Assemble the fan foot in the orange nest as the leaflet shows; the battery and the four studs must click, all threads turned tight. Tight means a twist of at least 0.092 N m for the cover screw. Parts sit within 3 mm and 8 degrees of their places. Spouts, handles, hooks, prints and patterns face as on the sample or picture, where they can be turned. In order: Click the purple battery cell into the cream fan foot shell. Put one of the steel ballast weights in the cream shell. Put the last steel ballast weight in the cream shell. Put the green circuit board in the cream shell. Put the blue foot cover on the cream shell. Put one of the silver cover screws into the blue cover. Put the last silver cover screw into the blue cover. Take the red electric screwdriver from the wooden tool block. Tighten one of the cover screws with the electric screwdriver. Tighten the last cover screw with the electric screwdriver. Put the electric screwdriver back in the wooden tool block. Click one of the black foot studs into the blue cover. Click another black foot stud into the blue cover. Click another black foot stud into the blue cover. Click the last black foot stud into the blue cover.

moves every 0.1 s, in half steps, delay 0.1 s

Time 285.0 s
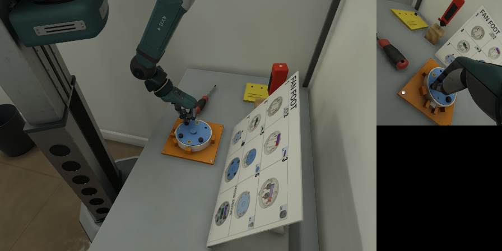C546 R490643397500600500596500473000t515540624i517551625m506543570e499511390

hold
hold
R500502500
R500498500
R500490500
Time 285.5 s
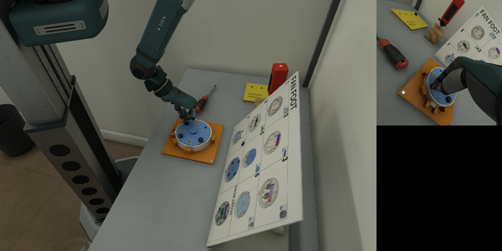C546 R490643397500600500596500473000t515541624i517551625m506543570e499511390

R500484500
Rt501508498i501491497
Rt501509497i502490496
R500500500t501510497i502489496m500500499
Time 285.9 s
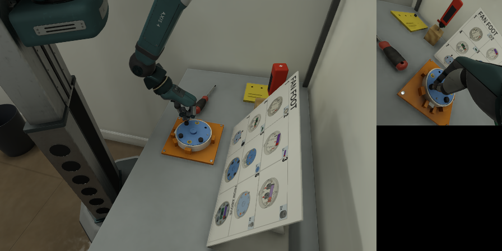C546 R490640397500600500596500473000t515541624i517551625m506543570e499509391

Rt501511496i502488495
Ri501490496
Rt501500500i500503501
Rt500481503i498523504m500500502
Rt498460502i497544501m500500504
